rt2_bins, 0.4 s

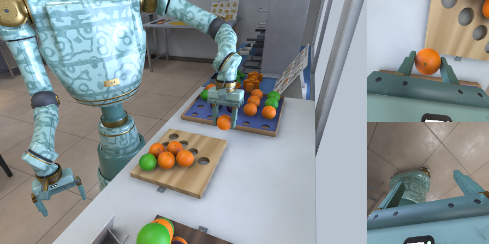R 360 -282 767, 0 0 -100, 0 -100 0, 110. L 484 282 943, 10 -9 -99, -86 -52 -4, 53. Base. Camera 1024 -159 1385, -75 39 -53, 49 87 -6

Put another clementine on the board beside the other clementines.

0 128 128 128 128 128 128 0 123 62 112 139 138 83 137 128 128 128
